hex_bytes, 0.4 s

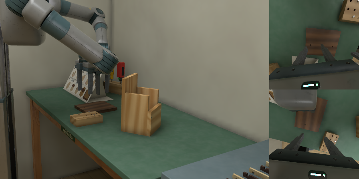R -266 457 1756, 0 100 0, 66 0 -75, 93. L -180 497 1887, 0 100 0, -66 0 -75, 61. Base. Camera 599, 1 25 97, 100 -3 0

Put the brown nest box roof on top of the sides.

76F63BAE67E37DF9064578316DE8107FA7FEDE46E7800800800
